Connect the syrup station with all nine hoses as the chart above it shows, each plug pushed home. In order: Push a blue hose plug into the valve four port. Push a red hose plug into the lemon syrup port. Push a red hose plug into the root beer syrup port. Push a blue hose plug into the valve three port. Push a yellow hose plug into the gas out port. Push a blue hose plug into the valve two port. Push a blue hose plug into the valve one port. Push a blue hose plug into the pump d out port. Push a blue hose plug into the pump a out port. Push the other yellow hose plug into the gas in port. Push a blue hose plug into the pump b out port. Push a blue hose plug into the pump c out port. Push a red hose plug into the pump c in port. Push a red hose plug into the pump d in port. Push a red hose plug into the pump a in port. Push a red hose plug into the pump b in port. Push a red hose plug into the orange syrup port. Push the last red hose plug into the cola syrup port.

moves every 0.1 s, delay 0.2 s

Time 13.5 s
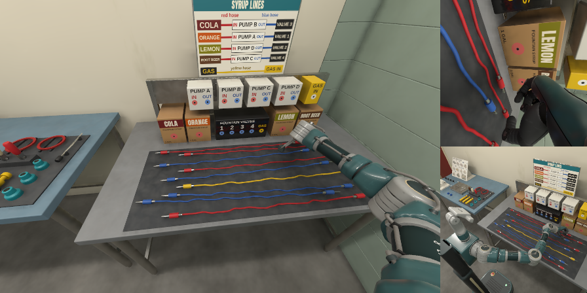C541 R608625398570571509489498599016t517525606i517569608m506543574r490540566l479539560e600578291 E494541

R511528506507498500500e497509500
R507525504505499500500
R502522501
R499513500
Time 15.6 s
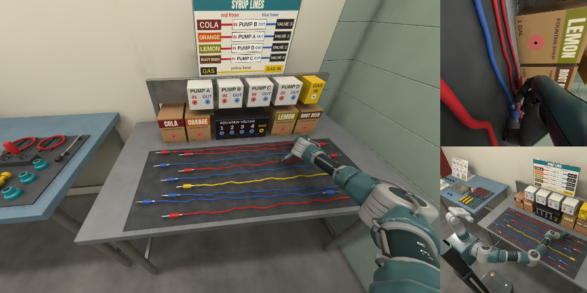C541 R612639401570570516487490599017t517524607i517569607m506543574r490540566l479539560e597584291 E494541

hold
Rt500499500
hold
Rt499500500
Rt500503500i500497500
Rt500505500i500495500
hold
Rt500503500i500495500
Rt500502500i500495500
Rt500502500
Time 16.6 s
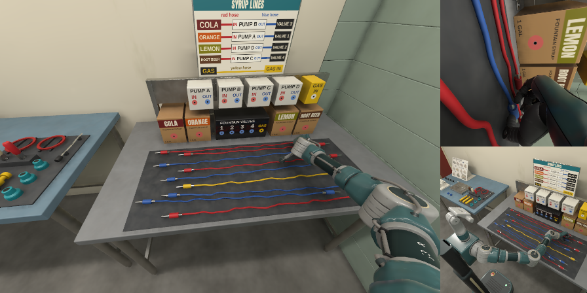C541 R612639401570570516487490599010t517529607i518565608m506543574r490540566l479539560e597584291 E494541

Rt500502500i500495500
Rt500502500i500497500
Rt501507496i502492496m500500499r500500499l500500499
Rt502516491i503485490m500500497r500500497l500500497
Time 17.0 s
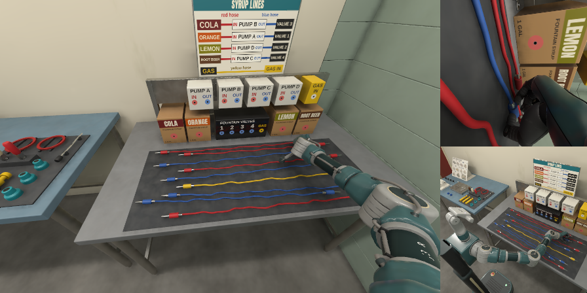C541 R612639401570570516487490599006t517531607i518560608m506543574r490540566l479539560e597584291 E494541

R500499499t503522486i505479484
R499490498t503522487m500500497r500500497l501500497
R499480498t503523487i502477484m500500497r500500497l501501498
R500469496t503524486i504477484m500500497l501501498
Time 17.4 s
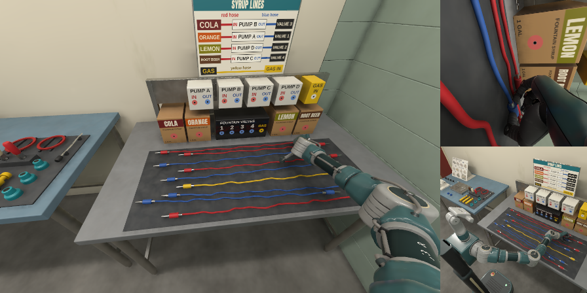C541 R612638401570570516487490599005t517532606i520560608m506543571r490540563l479539557e598583290 E494541

R500465493m500500497r500500497l500500498
R501462491t503524484i505477483m500500497l500500498
R500464491m500500497r499500497l500500498
R500476494
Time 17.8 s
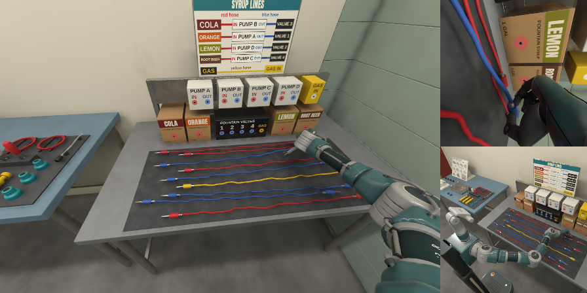C541 R612625399570570517487490599005t518532607i519560609m506543568r491540560l479540554e603578287 E494541

Rm500501497r500501498l500501498
R499500499
hold
Rt500524484m500501499r499501499l500501499
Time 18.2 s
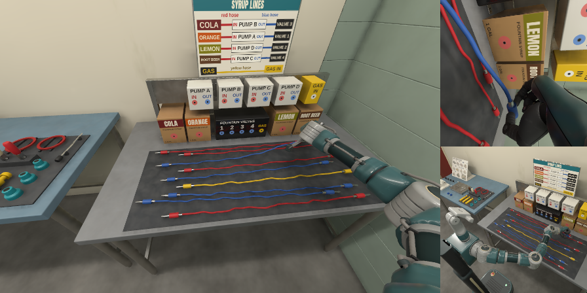C541 R612617397570570516487490599005t520532608i518559608m506544564r490541558l479541552e605576286 E494541

hold
B503497500
Rr500501499 B512488500
B524477499
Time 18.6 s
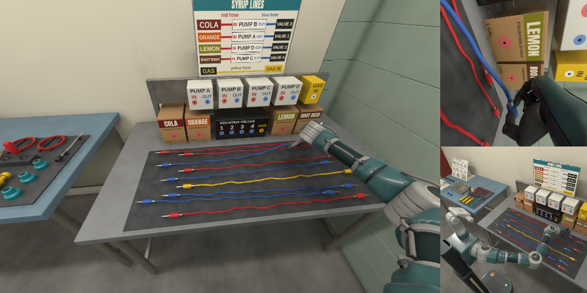C541 R612617397570570516487490599005t520532608i518559608m506545563r490542557l478542551e605576287 E494541

B532469499
B532469499
B526475500
B514487500
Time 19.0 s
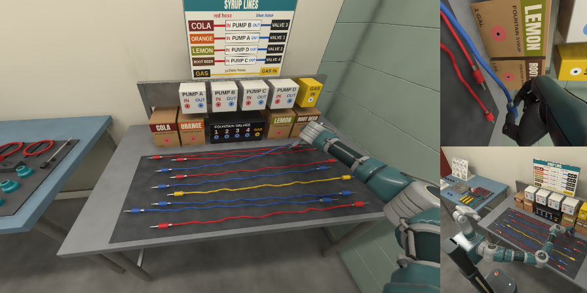C541 R612618397570570516487490599005t520532608i518559608m506545563r490542556l478542551e604576286 E494541

hold
hold
hold
Rt499524483
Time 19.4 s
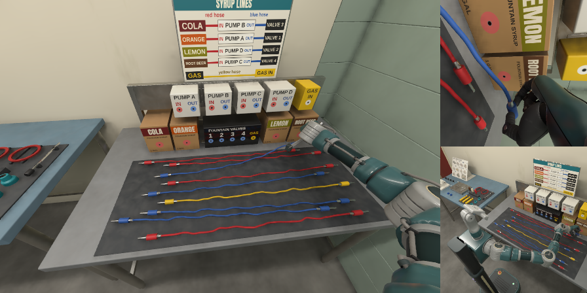C541 R612617397570570516487490599005t520532608i518559608m506545563r490542556l478542551e605576286 E494541

hold
hold
hold
R491499492500495500500
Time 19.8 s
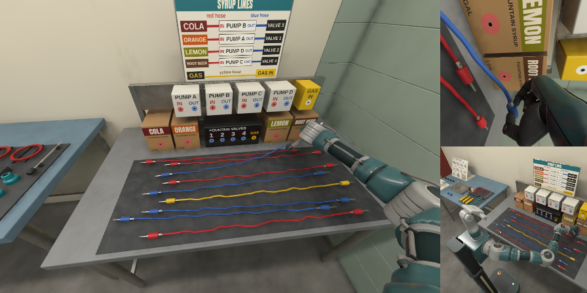C541 R612618397570570516487490599005t520532608i518560608m506545563r490542556l478542551e604576286 E494541

R482498485500490499500
R475497478499485499500
R471497475499482499500
R469497474499481499500
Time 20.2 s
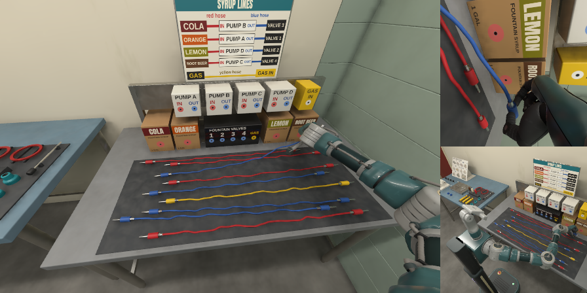C541 R606617393568569525474491596005t520532608i518560608m506545563r490542556l478542551e609575281 E494541

R468498476498481499500
R468498480498481499500
R468498482499481500500
R468498485499481500500
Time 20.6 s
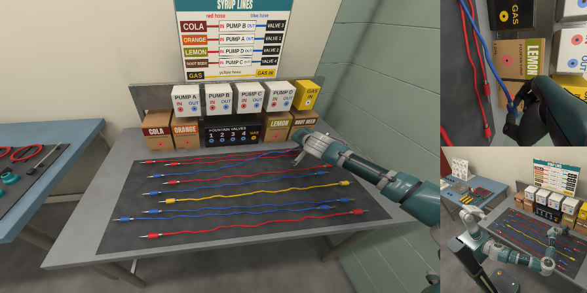C541 R593616384560569541449493586005t519532608i518560608m506545563r490542556l478542551e616571272 E494541

R468498488499481499500
R468498491499482499500
R467498492499482499500
R468499494499481499500
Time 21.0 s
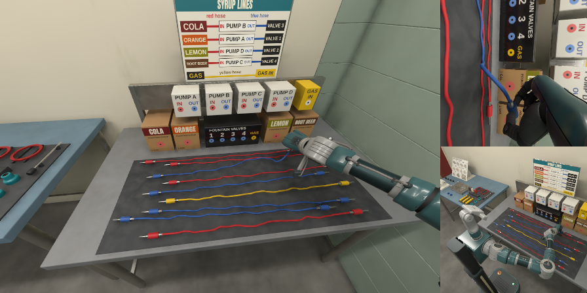C541 R579615379547569555427495569005t519532608i518560608m506545563r490542556l478542551e618569268 E494541

R468499496499481499500
R468498498499481500500
R467498499498481500500
R467498501498481499500e494493514
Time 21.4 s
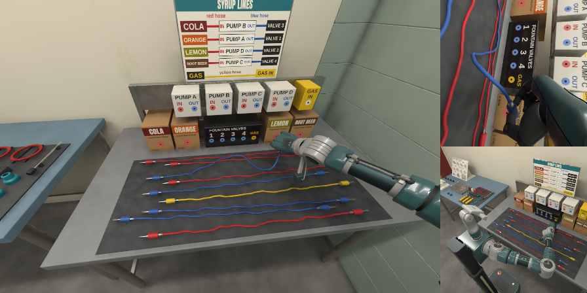C541 R565614378531569565411497546005t519532608i518560608m506545563r490542556l478542551e617568270 E494541

R467498502499482499500
R467498505499482499500t499524483i505477483
R467499507499481499500
R466498511499481499500
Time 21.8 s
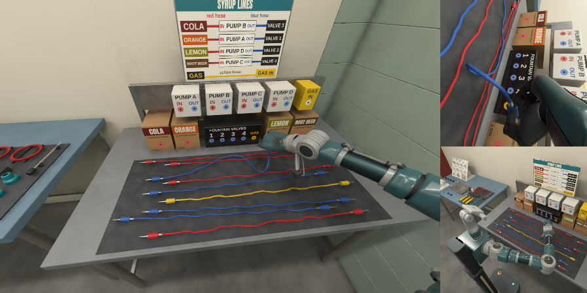C541 R551613379514571569402498521005t519532608i518560609m506545563r490542556l478542551e614566276 E494541

R466499514499482499500
R470500522499484499500t503522485i505476481
R476502528499488499500
R485502527500493500500
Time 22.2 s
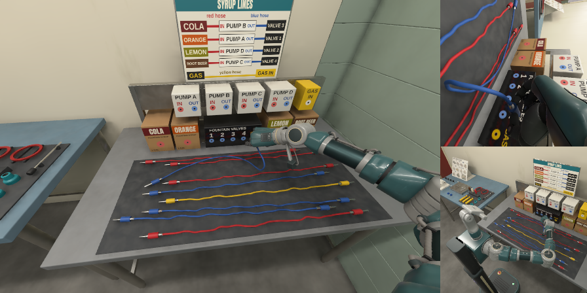C541 R537613386497572570400500495004t513534606i519561610m506545563r490542556l478542551e605569288 E494541

R493502520
R498501510t506521486i505475479
R499500503
hold
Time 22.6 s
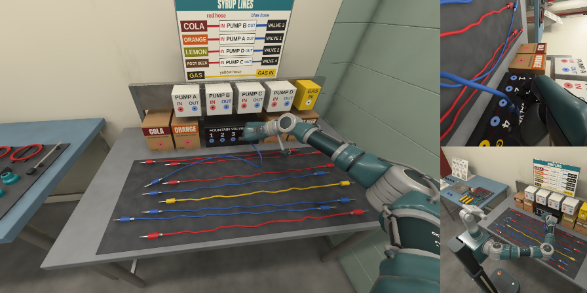C541 R533614395492572569401499489004t513534606i519561610m506545563r490542556l478542551e597573295 E494541

hold
hold
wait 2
R500514502499502499500
R500528505498505499500e494505503
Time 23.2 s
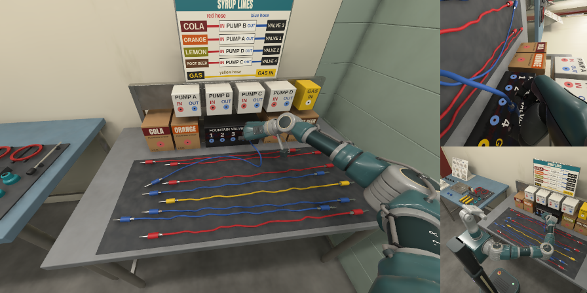C541 R533613395492572569401500489004t514533606i519561610m506545563r490542556l478542551e597573295 E494541

R499535506498506500500
R499532506499505500500t507522486i505475479
R498525509499504500500
R498515512
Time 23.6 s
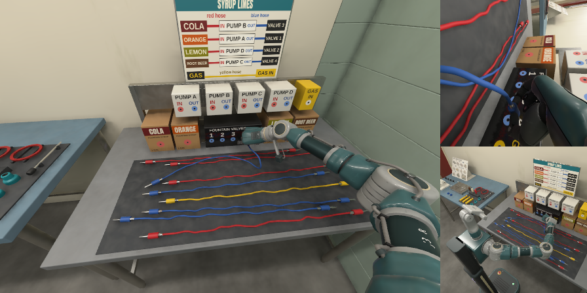C541 R533626398497574567400500496004t514533607i519561610m506545563r490542556l478542551e594576297 E494541

R498506509500501500500
hold
hold
hold
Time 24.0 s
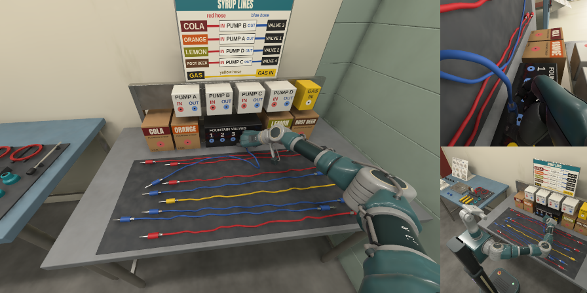C541 R533630402499574567400500498005t518532607i518560609m506545563r490542556l478542551e590579299 E494541

hold
hold
hold
hold
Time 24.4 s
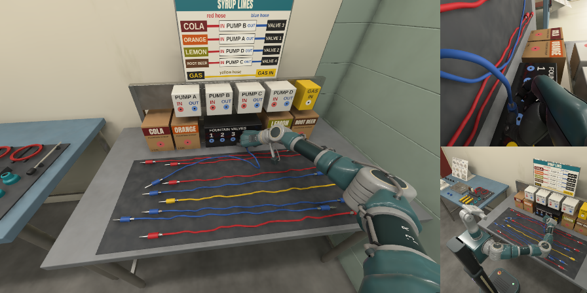C541 R533630402499574567400500498005t518532607i518560609m506545563r490542556l478542551e590579299 E494541

hold
R498499499505496500500
R498499500509492500500
R499500500507493500500
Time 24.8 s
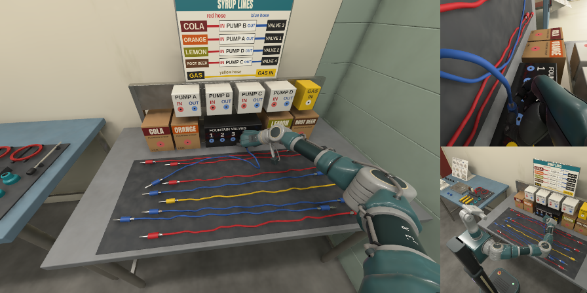C541 R532629402496571570400500494005t518532607i518560609m506545563r490542556l478542551e590579299 E494541

hold
hold
hold
hold
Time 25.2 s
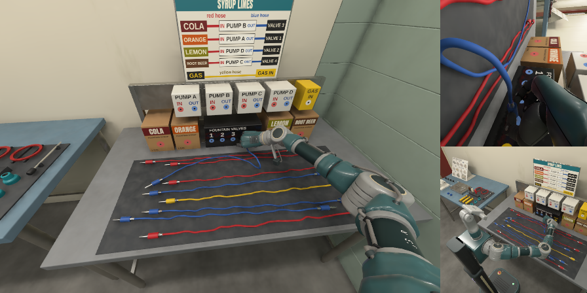C541 R532629402493568573401500490005t518532607i518560609m506545563r490542556l478542551e590582298 E494541

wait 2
R499501500500500501500
R498501502
R497502503
R497500503
R498500504
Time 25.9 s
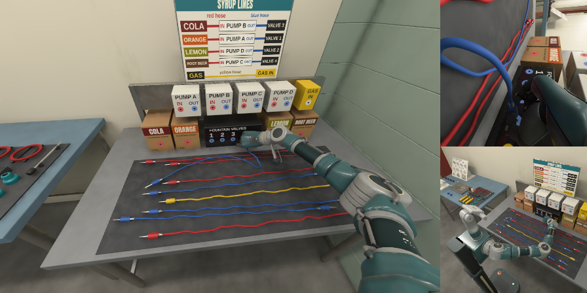C541 R532630403492568573401499490005t518532607i518560609m506545563r490542556l478542551e589582298 E494541

R498500504
R499501504
R499500505
R499500499
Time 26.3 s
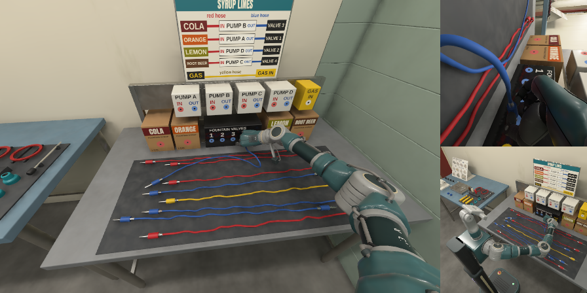C541 R531630405492568573401499490005t518532607i518560609m506545563r490542556l478542551e587583300 E494541

Rt501524485i505477482
hold
hold
hold
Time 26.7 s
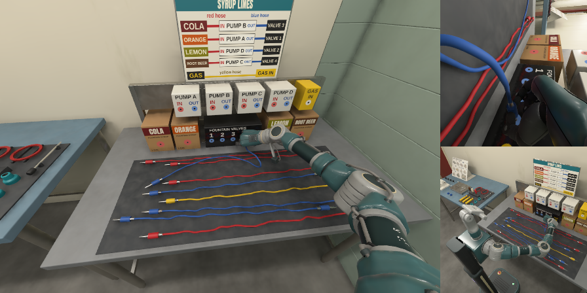C541 R531629405492568573401499490005t519532608i518559608m506545563r490542556l478542551e587583300 E494541

hold
hold
R500500500
R501499501
R500498504
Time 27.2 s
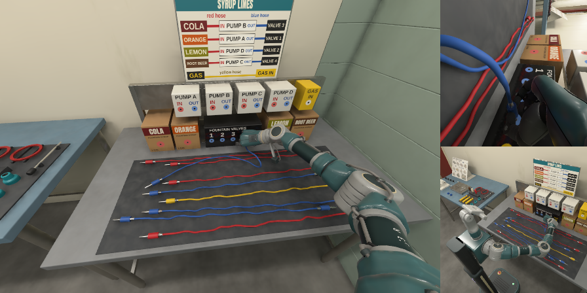C541 R531629405492568573401499490005t519532608i518559608m506545563r490542556l478542551e587583300 E494541

R499498507501500500500
R498499509503500500500
R498500511505500500500
R498500510506500501500
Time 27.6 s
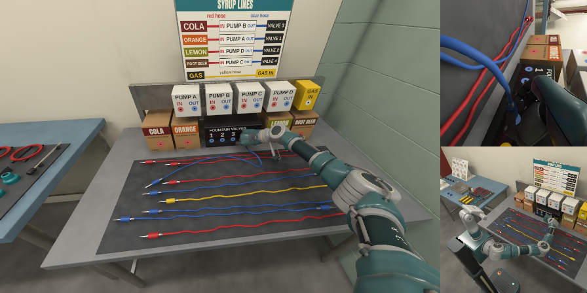C541 R531629407492568573401499489005t519532607i519560608m506545563r490542556l478542551e585583301 E494541

R499499513507501501500
R499499515
R498500514503501500500t500525484i504478486
R499499509
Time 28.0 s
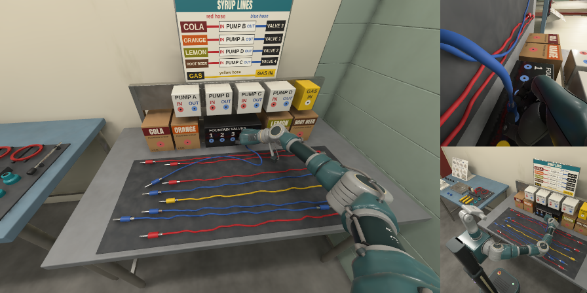C541 R531629411491562578401499489006t520531607i519559607m506545563r490542556l478542551e582586302 E494541

hold
hold
R500500504
R500500501
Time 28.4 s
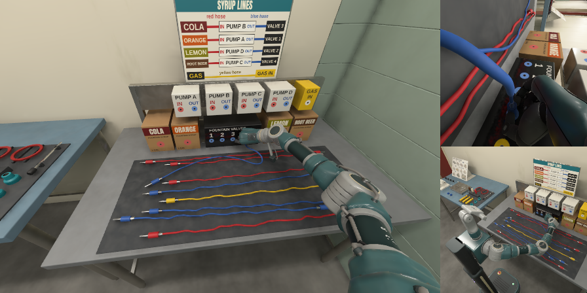C541 R531629412491561579401499489006t521531607i519559607m506545563r490542556l478542551e581586303 E494541

R501501498
R501501495500500500500
R500501495
Ri505478483
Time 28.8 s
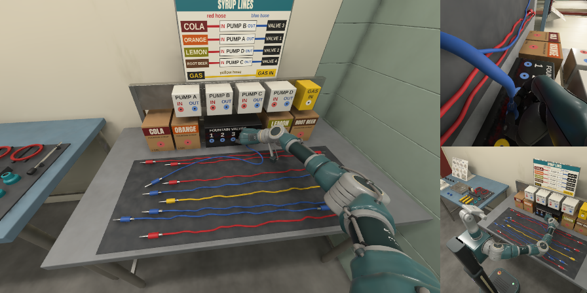C541 R531629411491561579401499489005t520532608i518559608m506545563r490542556l478542551e583586301 E494541

hold
hold
R499499498 B500500500
hold
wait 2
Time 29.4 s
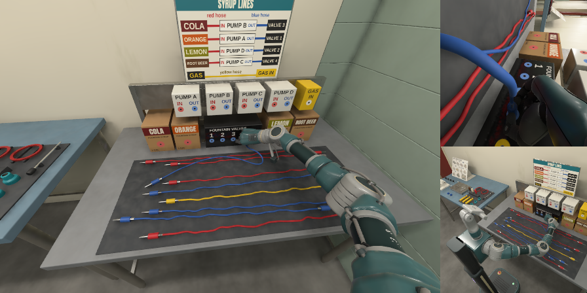C541 R531629410491561579401499489005t519532608i518559609m506545563r490542556l478542551e584586300 E494541

R499500499
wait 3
Rt502518490i504483489
Rt500506497i501494497
Rt500499500i500501500
Rt500498500
Rt500498500i500502500
Rt500497500i500503500
Rt499494500i499508499m500499502r500499502l500499501
Rt499492499i499508499m500499506r500499504l501498503
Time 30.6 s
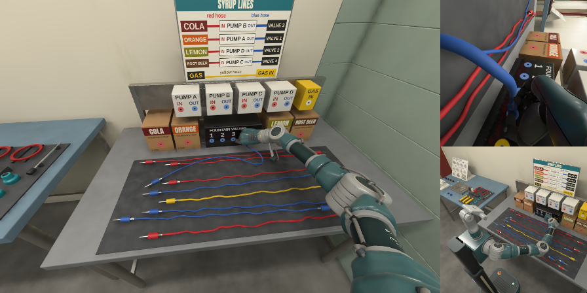C541 R531629410491561579401499489009t519529608i518561609m506545563r490542556l478542551e583586300 E494541

Rt499496499l501498506
Rt499500499m500500506r500499506l501498505
R500497496m500500506r500499505
R502488485r500499505l500500502
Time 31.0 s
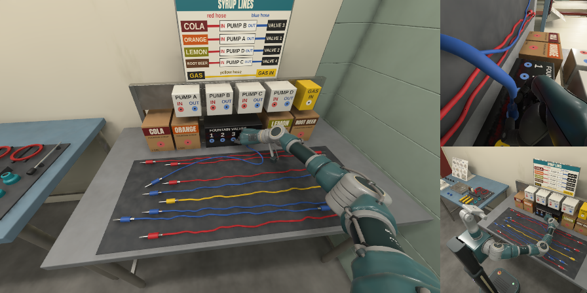C541 R531629410491561579401499489019t518523607i517569608m506544568r490541560l479540555e583586300 E494541

R504480473t500501500m500500503r500500502l500500502
R504477462r500500502
R503478456m500500501l500500502
R503479451e538478471
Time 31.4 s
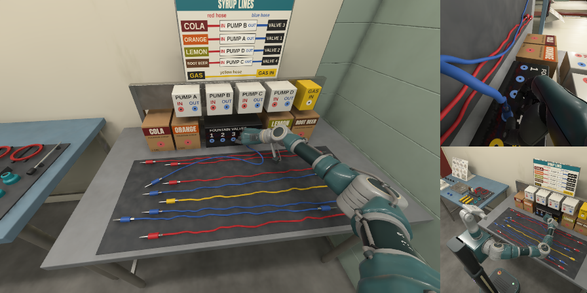C541 R533623403491561579401499490017t517524607i517569608m506544573r490540565l479539558e595582294 E494541

R504480449e536477468
R504480448e532478467
R504483453e527481468
R502490471
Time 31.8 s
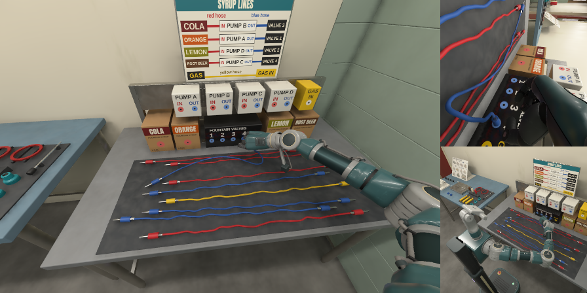C541 R534614383491561579401499490017t517525607i517569608m506544574r490540566l478539560e610573281 E494541

hold
hold
hold
R499499499
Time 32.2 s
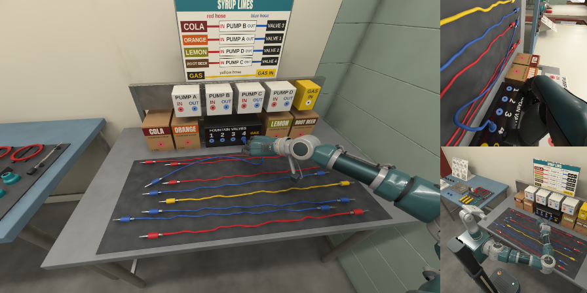C541 R535611373491561579401499490017t517525607i517569608m506544574r490540566l478539560e613570276 E494541

hold
R499500499 B501497500
B505488500
B510476500
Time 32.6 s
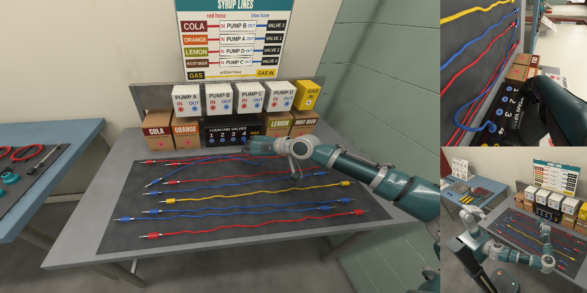C541 R535610373491561579401499489017t517525607i517569608m506544574r490540566l478539560e614570276 E494541

B514466500
B517459500
B518456500
B518458500
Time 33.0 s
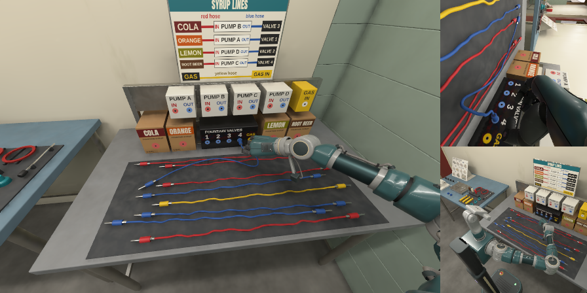C541 R536611373491561579401499490017t517525607i517569608m506544574r490540566l478539560e614570276 E494541

B515463500
R497499498501500500500 B512472500
B507482500
R498500498
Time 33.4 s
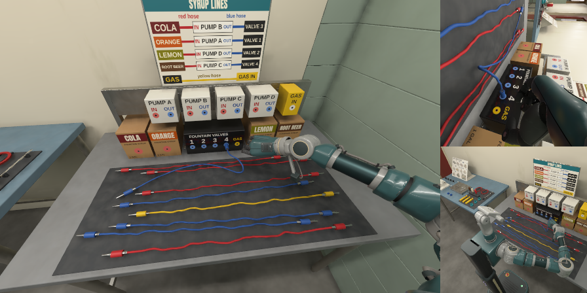C541 R535611373491561579401499489017t517525607i517569608m506544574r490540566l478539560e614570276 E494541

hold
hold
hold
hold
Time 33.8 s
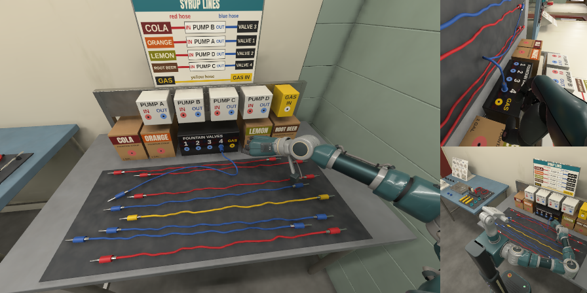C541 R535610373491561579401499489017t517525607i517569608m506544574r490540566l478539560e613570276 E494541

hold
hold
R502501497500505500500
R505501495499510500500
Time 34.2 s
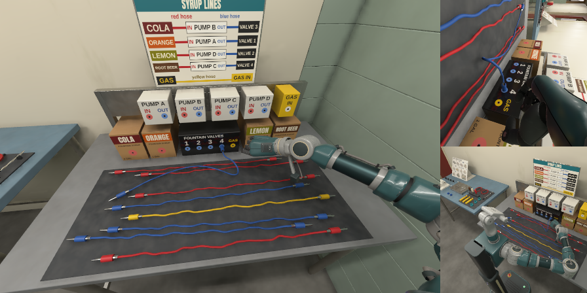C541 R535611373491561579401499490017t517525607i517569608m506544574r490540566l478539560e614570276 E494541

R507501493499514501500
R508501492499517501500
R508502492499518501500
R509501494499519501500
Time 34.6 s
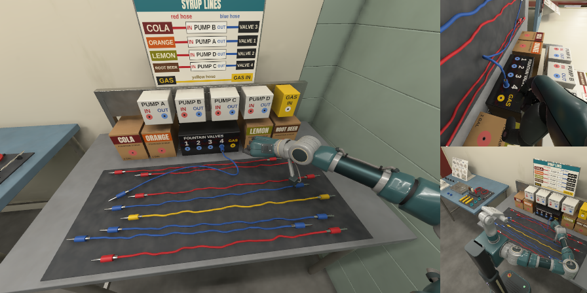C541 R539611371506562578400498508017t517525607i517569608m506544574r490540566l478539560e615569273 E494541

R509501496499519502500
R509500497499519502500
R509500498499519501500
R509500499499519501500
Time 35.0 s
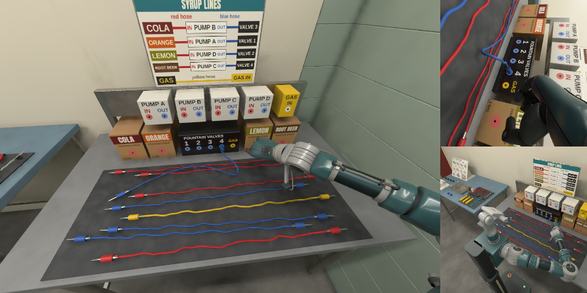C541 R543612369523563574405497532017t517525607i517569608m506544574r490540566l478539560e615574272 E494541

R509500500499519501500
R509500502499519501500
R508500503499518501500e491506512
R509501503498518501500
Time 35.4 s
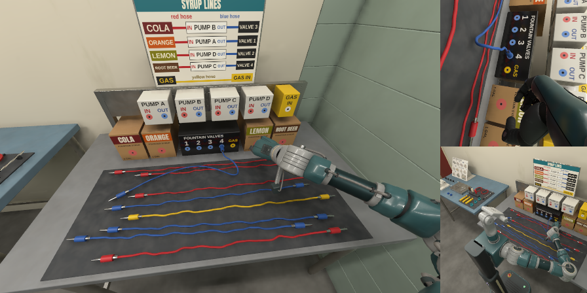C541 R549611369541565564418496557017t517525607i517569608m506544574r490540566l478539560e612578274 E494541

R509501504498519501500
R509501506499519501500
R508501508499518500500
R509502509498518500500
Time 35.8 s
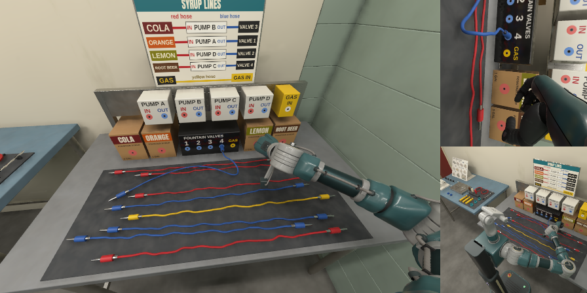C541 R554612371556568547438496579017t517525607i517569608m506544574r490540566l478539560e608581280 E494541

R509503511498519501500
R509503513499519501500
R508504516499518500500
R508505517499518500500
